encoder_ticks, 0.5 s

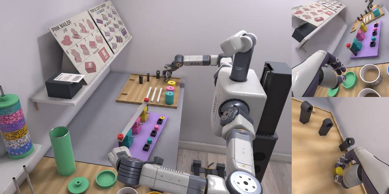R joints 120 101 -127 97 54 -57 53, 432 -658 27, 0 0 -100, 71 -71 0, 17, tips 15 30 125, 25 61 126, 6 63 125, -10 41 64, -21 40 58. L joints 37 87 -31 90 138 -68 -66, 489 424 172, 17 -29 -94, -47 81 -34, 5, tips 15 -37 124, 24 -57 125, 6 -56 126, -10 -40 66, -22 -39 60. Torso joints 578. Base. Camera 290 1060 861, 15 -85 -50, -98 -18 1
3410,3203,604,3150,2668,1396,2649,17,15,30,125,25,61,126,6,63,125,-10,41,64,-21,40,58,2470,3036,1698,3074,3615,1278,1298,5,15,-37,124,24,-57,125,6,-56,126,-10,-40,66,-22,-39,60,578,0,0,2048

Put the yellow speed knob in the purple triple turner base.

3403,3174,659,3252,2652,1281,2743,2,17,45,120,23,52,123,6,56,123,-10,40,58,-21,40,54,2470,3035,1698,3073,3614,1277,1298,5,15,-37,124,24,-57,125,6,-56,125,-10,-41,66,-21,-39,60,578,0,0,2048
